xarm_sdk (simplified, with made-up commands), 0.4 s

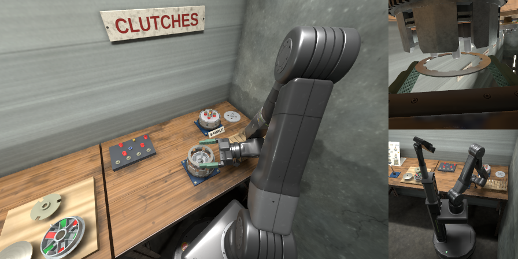R 144 321 966, -74 65 -18, -66 -75 0, 108. Base. Head 50 45. Camera -117 64 1476, 45 54 -71, 77 -64 0
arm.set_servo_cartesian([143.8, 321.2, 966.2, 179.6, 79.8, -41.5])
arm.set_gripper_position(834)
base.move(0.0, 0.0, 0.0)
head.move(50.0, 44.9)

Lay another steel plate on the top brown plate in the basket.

arm.set_servo_cartesian([144.5, 319.5, 948.9, 179.2, 80.3, -41.4])
arm.set_gripper_position(756)
